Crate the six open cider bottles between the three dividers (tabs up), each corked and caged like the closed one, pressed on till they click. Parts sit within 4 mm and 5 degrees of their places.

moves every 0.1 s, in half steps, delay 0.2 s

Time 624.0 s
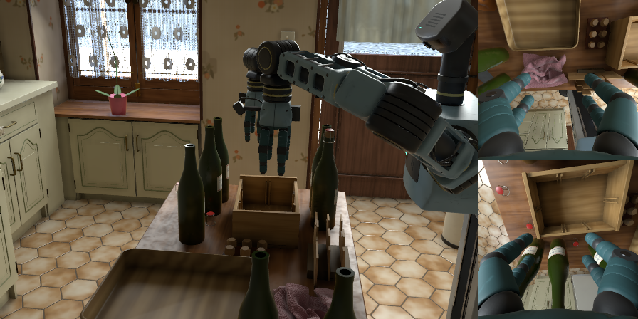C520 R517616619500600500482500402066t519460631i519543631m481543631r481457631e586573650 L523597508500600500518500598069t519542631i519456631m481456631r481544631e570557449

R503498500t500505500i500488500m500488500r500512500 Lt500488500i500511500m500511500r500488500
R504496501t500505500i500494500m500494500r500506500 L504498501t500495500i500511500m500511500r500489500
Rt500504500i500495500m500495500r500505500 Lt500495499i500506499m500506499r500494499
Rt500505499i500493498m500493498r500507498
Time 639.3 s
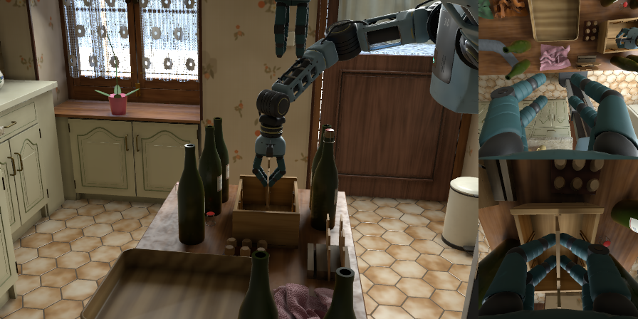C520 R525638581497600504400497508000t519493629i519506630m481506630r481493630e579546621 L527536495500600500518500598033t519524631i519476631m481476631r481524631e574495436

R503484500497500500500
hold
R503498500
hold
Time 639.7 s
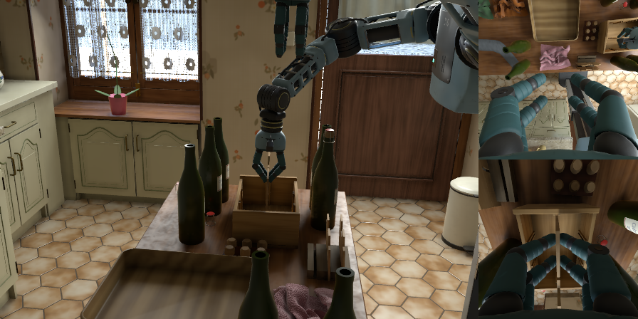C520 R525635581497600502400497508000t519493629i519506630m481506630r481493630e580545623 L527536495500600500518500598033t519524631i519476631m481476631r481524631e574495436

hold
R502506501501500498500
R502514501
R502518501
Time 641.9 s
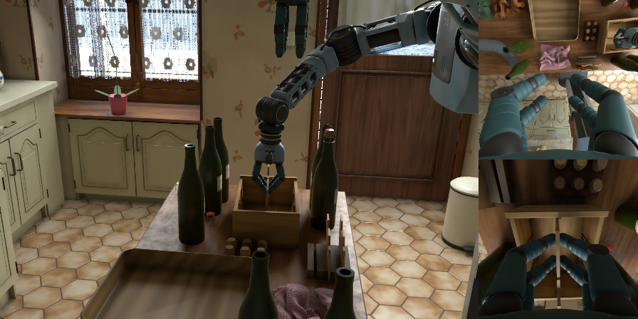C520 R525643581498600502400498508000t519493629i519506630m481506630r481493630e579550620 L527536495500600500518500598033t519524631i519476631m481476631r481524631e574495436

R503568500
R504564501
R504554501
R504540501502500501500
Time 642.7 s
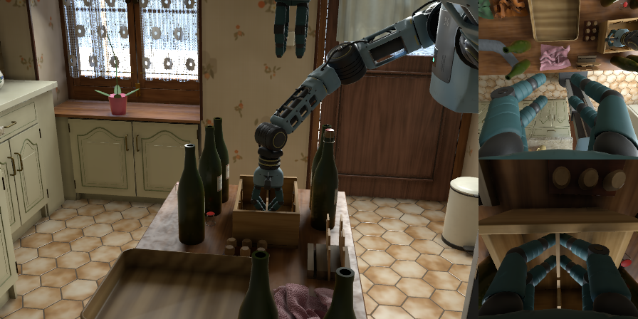C520 R525661581498600503400498509000t519493629i519506630m481506630r481493630e580561610 L527536495500600500518500598033t519524631i519476631m481476631r481524631e574495436

hold
hold
Rt500517491i500471480m500471480r500530480
Rt500501500i500501500m500501500r500501500
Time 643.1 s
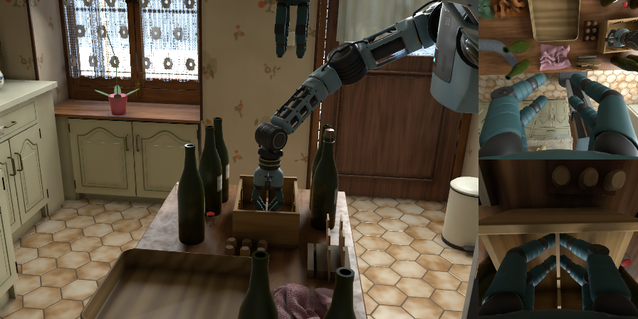C520 R525661581498600503400498509000t519493629i519506630m481506630r481493630e580561609 L527536495500600500518500598033t519524631i519476631m481476631r481524631e574495436

Rt500498500i500502500m500502500r500498500
Rt500496500i500503500m500503500r500496500
Rt500496500i500503500m500503500r500496500
R503500500
Rt500499500i500504500m500504500r500497500
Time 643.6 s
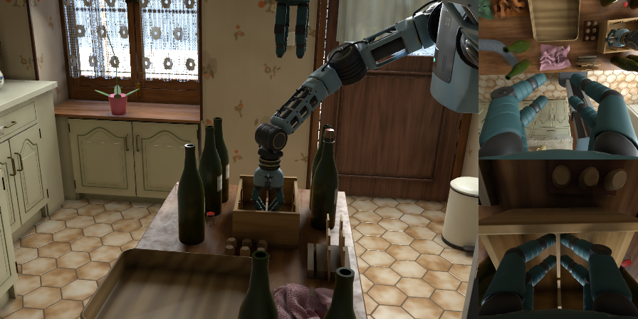C520 R525662581498600503400498508003t519490630i519509631m481510631r481490631e580561609 L527536495500600500518500598033t519524631i519476631m481476631r481524631e574495436

Rt500499501i500504500r500497500
Rt500498501m500503500
hold
Ri500501500r500499500
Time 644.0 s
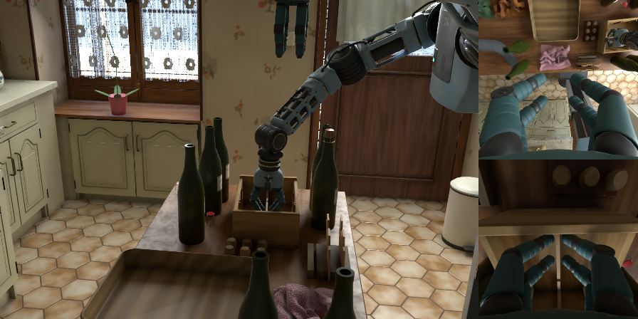C520 R525662580498600503400498508010t519487630i519513631m481513631r481486631e580561609 L527536495500600500518500598033t519524631i519476631m481476631r481524631e574495436

hold
Rt500499500
hold
R503486502
R502464501
R505444496498502499500
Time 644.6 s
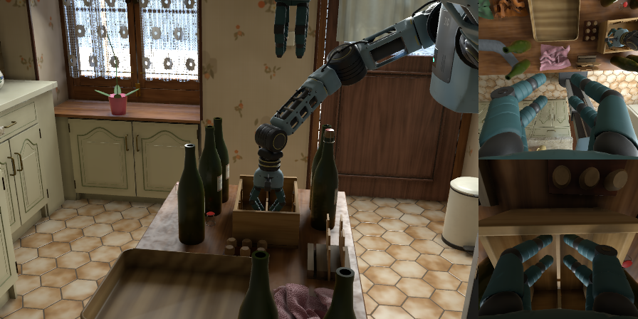C520 R525662580498600503400498508014t519485631i519515631m481515631r481485631e580561609 L527536495500600500518500598033t519524631i519476631m481476631r481524631e574495436

R513432489e490454535
R529436469
R547446445498502499500
R563460425
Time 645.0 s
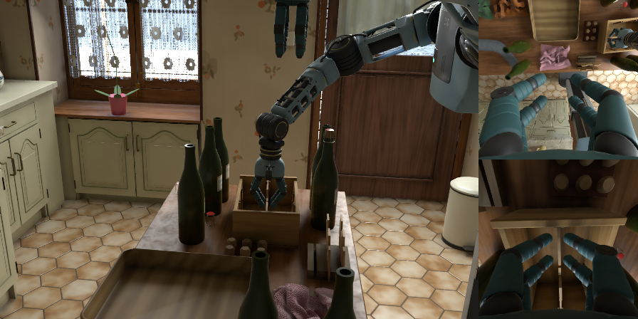C520 R526652579498600503400498509014t519485631i519515631m481515631r481485631e580556614 L527536495500600500518500598033t519524631i519476631m481476631r481524631e574495436

R574472410498502499500
R580482402498502499500
R579486399497504498500e487498466
R581486400
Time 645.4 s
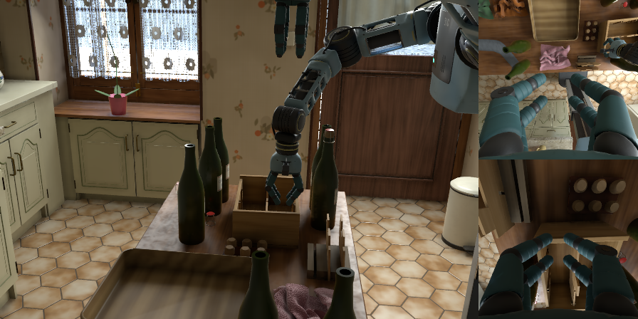C520 R537645566498600502401498510014t519485631i519515631m481515631r481485631e578550617 L527536495500600500518500598033t519524631i519476631m481476631r481524631e574495436

R581486400
R580490405498502499500
R573496412
R560506430497502498500
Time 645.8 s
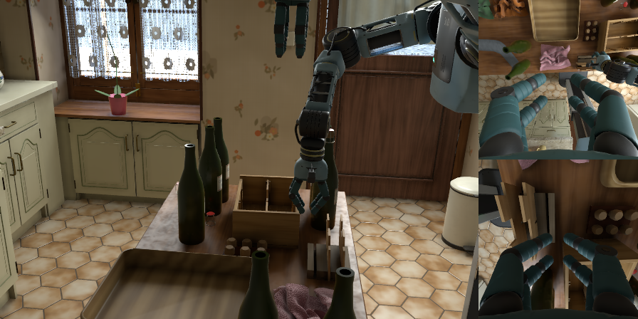C520 R551643547499600501401499512014t519485631i519515631m481515631r481485631e576550610 L527536495500600500518500598033t519524631i519476631m481476631r481524631e574495436

R541520453
R523522475498502499500
R511516491
hold
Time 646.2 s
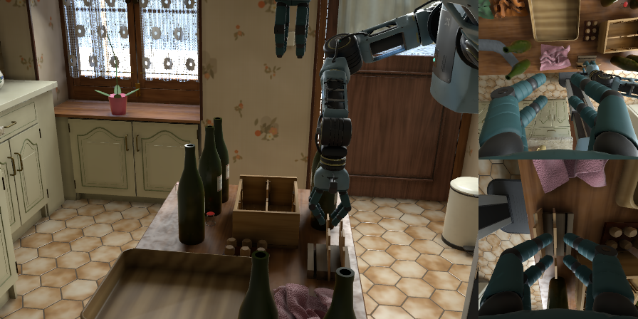C520 R560645535500600500401500513014t519485631i519515631m481515631r481485631e576554602 L527536494500600500518500598033t519524631i519476631m481476631r481524631e574495436

hold
hold
hold
hold
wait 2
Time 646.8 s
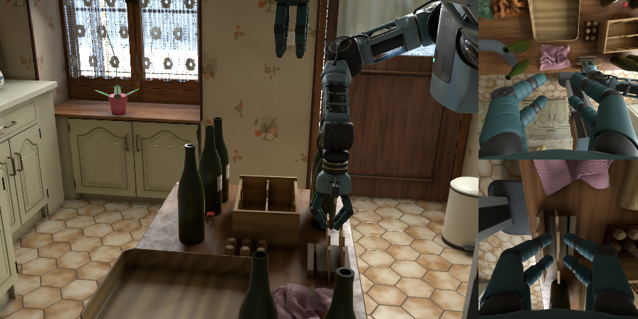C520 R561646534500600500401500514014t519485631i519515631m481515631r481485631e576556601 L527536495500600500518500598033t519524631i519476631m481476631r481524631e574495436

hold
R503516507e501502496
R503532510
R503540507
R502536504
R502528501
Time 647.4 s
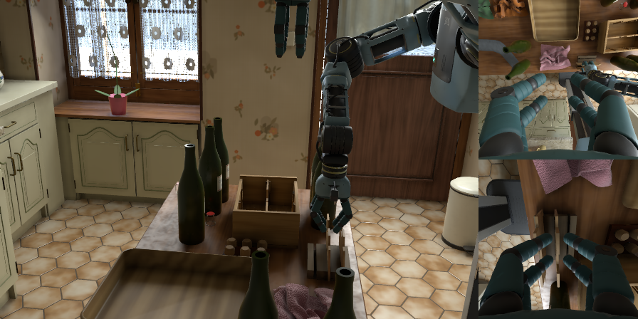C520 R561650535500600500401500514014t519485631i519515631m481515631r481485631e576556600 L527536495500600500518500598033t519524631i519476631m481476631r481524631e574495436

R503520502
R503510502
hold
R502500501
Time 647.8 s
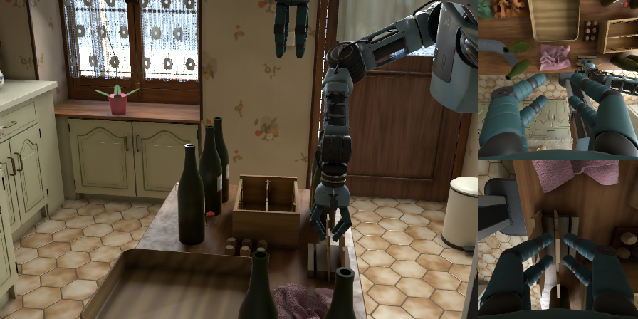C520 R561655536500600500401500514014t519485631i519515631m481515631r481485631e578559599 L527536495500600500518500598033t519524631i519476631m481476631r481524631e574495436

Rt500504500i500495500m500495500r500505500
hold
Rt500504500m500495500r500505500
Rt500504500i500495500m500495500r500505500
Rt500504500i500495500m500495500r500505500
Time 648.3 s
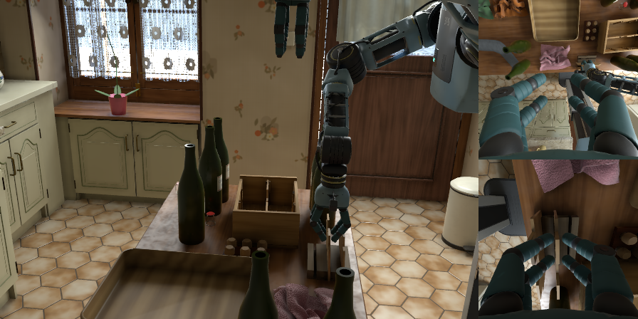C520 R561655536500600500401500514008t519487631i519512631m481512631r481488631e578560598 L527536495500600500518500598033t519524631i519476631m481476631r481524631e574495436

Rt500504500i500495500m500497500r500502500
Rt500506497i500489495m500488495r500512495
Rt500520488i500468478m500467478r500533478
Rt500532475i500456456m500455456r500545456
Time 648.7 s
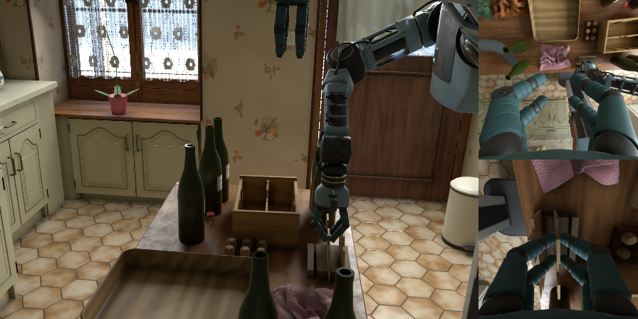C520 R561655536500600500401500514000t519491631i519508631m481508631r481492631e578560598 L527536495500600500518500598033t519524631i519476631m481476631r481524631e574495436

Rt500533473i500454451m500454450r500547450
Rr500546451
Rt500532475
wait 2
R503476502
R503450502500498500500
R502422501500494500500
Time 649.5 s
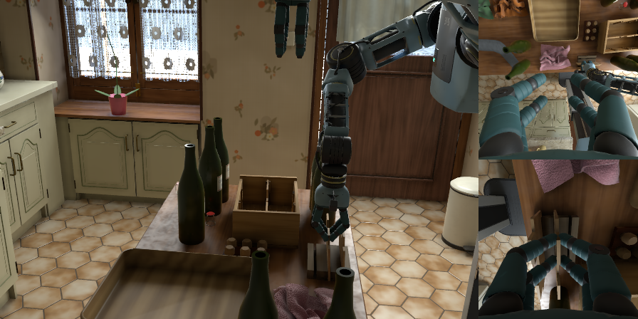C520 R561655535500600500401500514000t519493629i519507630m481507631r481493630e578560598 L527536495500600500518500598033t519524631i519476631m481476631r481524631e574495436

R501408506500488500500e483448527
R498404516500478500500e484438533
R494410530500466500500e488436541
R488420548500460500500
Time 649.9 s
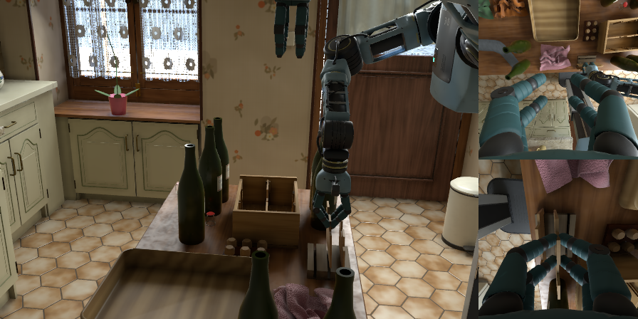C520 R561644536500600500401500510000t519493629i519507630m481507631r481493630e576554602 L527536495500600500518500598033t519524631i519476631m481476631r481524631e574495436

R484430564501456498500
R481442578501456498500
R478452585501454498500
R478462590501454498500
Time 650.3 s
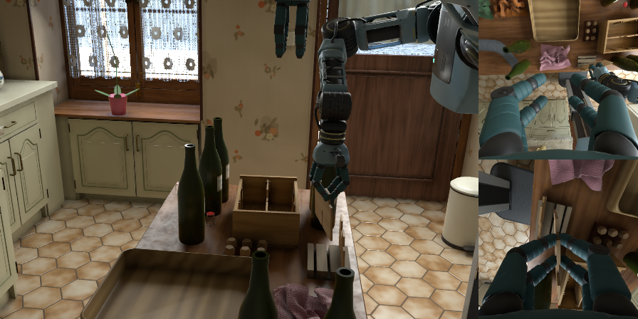C520 R559629543499600499401499488000t519493629i519507630m481507631r481493630e574543612 L527536495500600500518500598033t519524631i519476631m481476631r481524631e574495436

R477470591501454498500
R475474593502456501500e534470563
R475474593502456501500e536470560
R475474593502456501500e538470557
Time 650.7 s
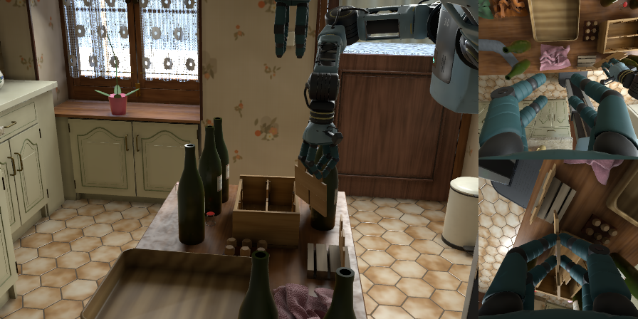C520 R554621560500600499410500457000t519493629i519507630m481507631r481493630e581535628 L527536495500600500518500598033t519524631i519476631m481476631r481524631e574495436

R475476593501456498500t500531476i500455451m500454450e537474551
R475476593501454498500
R475476593503454500500
R475478593502454501500
